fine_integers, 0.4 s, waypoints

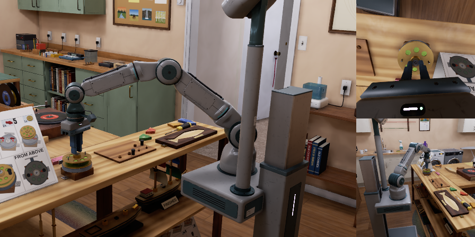R 449 511 103, 1 0 -100, -27 96 0, 18. Base. Camera -832 1265 658, 67 -68 -28, -70 -71 4
44925,51054,10279,-4311,31049,-25,1780,0,0,0

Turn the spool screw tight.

44901,51010,10191,-16740,26517,40,1780,-3,0,2
